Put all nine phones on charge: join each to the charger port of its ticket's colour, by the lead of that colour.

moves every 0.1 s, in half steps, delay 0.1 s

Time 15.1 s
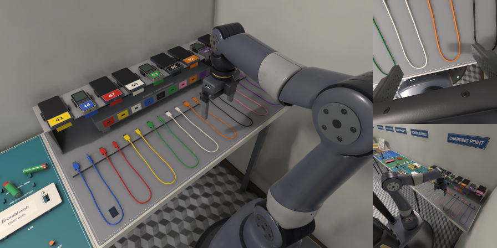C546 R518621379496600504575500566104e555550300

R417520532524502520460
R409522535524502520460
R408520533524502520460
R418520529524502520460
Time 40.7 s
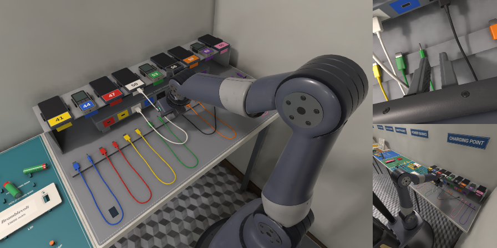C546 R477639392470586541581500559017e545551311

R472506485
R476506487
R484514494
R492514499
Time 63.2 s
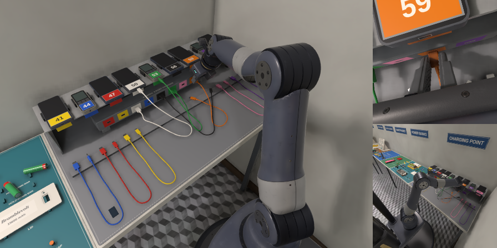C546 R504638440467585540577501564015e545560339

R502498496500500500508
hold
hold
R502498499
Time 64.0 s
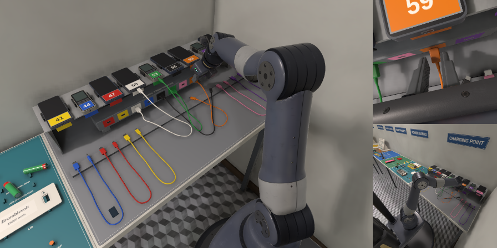C546 R505635438466585539576501565020e546559337

R498498452498468501500
R497502443498468501500
R498506445500468500500
R497506451500468500500
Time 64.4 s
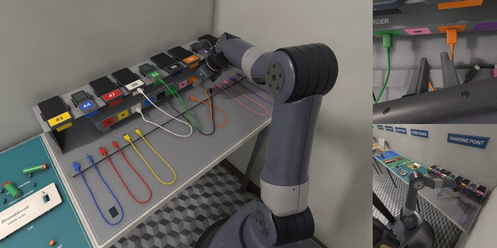C546 R505635428457585530559501581020e548557333

R497504458500468500500
R497502468500470500500
R500502483498482501500
hold
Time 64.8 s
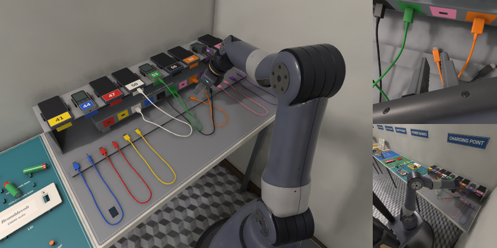C546 R504636420451585519539501592020e549556330

R500500500500500500500
hold
R500502500
R497520502499504498500
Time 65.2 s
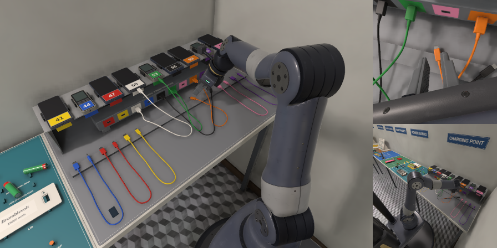C546 R504636419451585519538502592020e549556330

R492540506500508497500
R490542507502508499500
R491534504502506499500
R497520502500504500500
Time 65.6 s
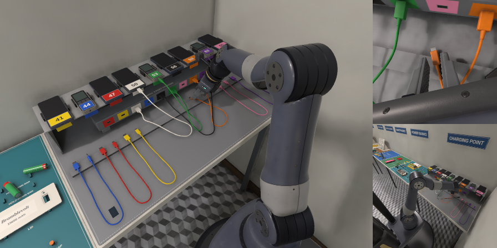C546 R502644421453586521543501590020e548557333

R500512500
hold
hold
R500500500500500500480
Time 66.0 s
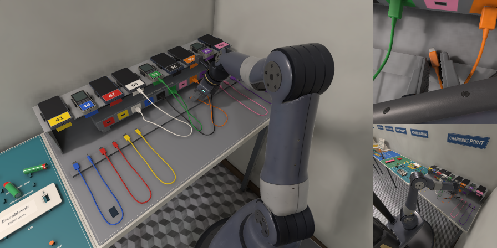C546 R502646421453586522544501590020e547557334

hold
hold
hold
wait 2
R503478500500502500500
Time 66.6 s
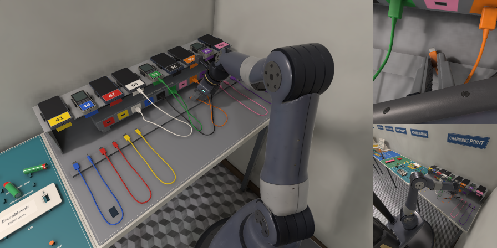C546 R502646421453586522544501590011e547557334

R507454507500508500500
R515434524502518499500
R519426541502526499500
R523422550500530500500
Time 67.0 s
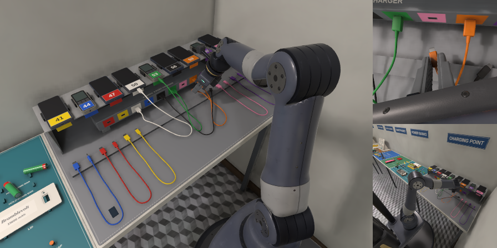C546 R504636425456586526552500585011e548556331

R523424553500530500500
R518436546500530500500
R512450538502530499500
R501472529502524499500
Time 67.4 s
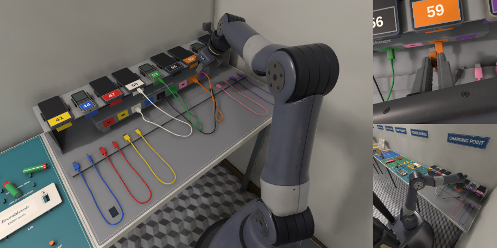C546 R508621436464586535570500571011e548557332

R493488525501516502500
R493498515501508502500
R498500504
hold
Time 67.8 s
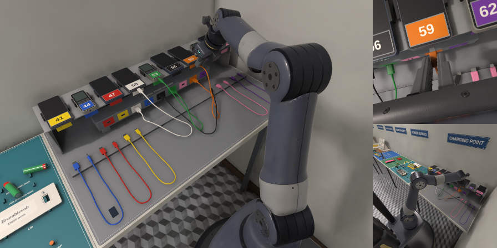C546 R507618440468586540577500563011e547558335

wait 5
R499498498
R498498501500502500500
R496498505
R493500507
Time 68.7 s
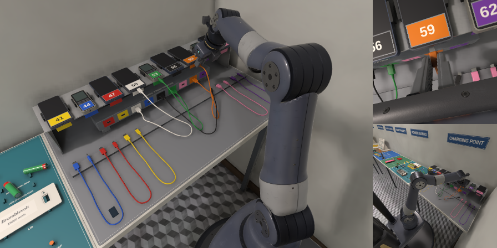C546 R507618440468586540578500563011e547558335

R488502514
R482504520
R484504519
R491504511
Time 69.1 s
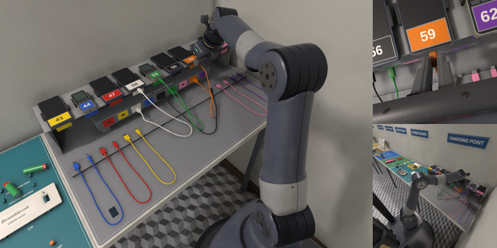C546 R506618442469587539578500563011e546559337

R498502504
R502500496502500503500
R504500495
hold
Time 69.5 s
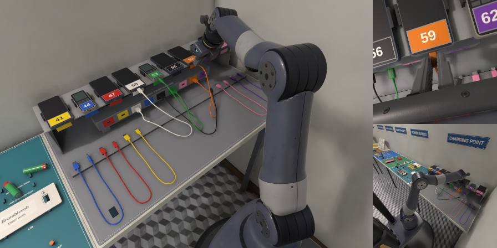C546 R506618442468586540578500563011e546559336

hold
R504500495500500500513
hold
R502498496
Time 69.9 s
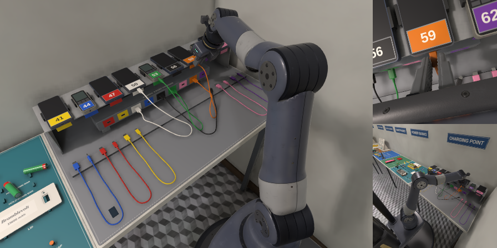C546 R506619442468586540578500563016e546558336

hold
R503492498
R510478493
R523474491
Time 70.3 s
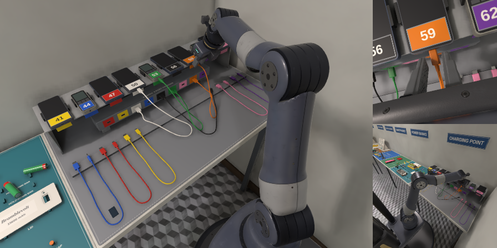C546 R506618441468586540578500563024e546558336

R537484493
R549504497
R554526496
R555544495
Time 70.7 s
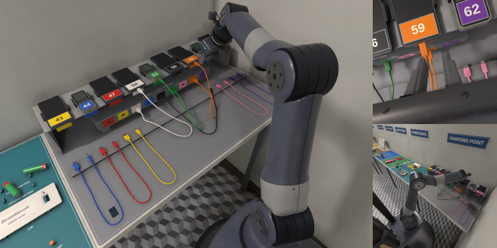C546 R514615440468586540578500563024e549557333

R554558494
R551564493
R544560493
R537548493
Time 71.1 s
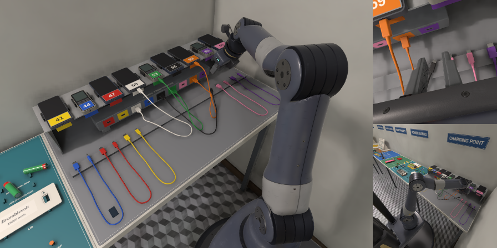C546 R525627439467586540578501563024e553557333

R530538494
R519524496
R509510499
hold
